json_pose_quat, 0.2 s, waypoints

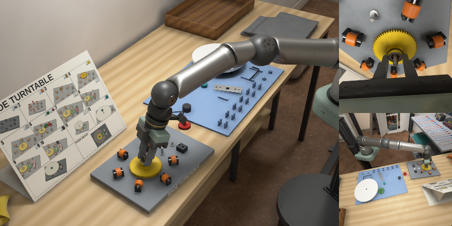R 831 -84 60, 33 1 -94, -3 100 0, 30. Base. Camera 1254 827 1003, -39 -69 -61, -87 50 -1
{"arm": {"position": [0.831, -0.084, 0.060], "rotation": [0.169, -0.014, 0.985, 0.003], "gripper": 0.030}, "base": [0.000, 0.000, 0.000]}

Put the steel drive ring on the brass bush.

{"arm": {"position": [0.831, -0.084, 0.057], "gripper": 0.000}}
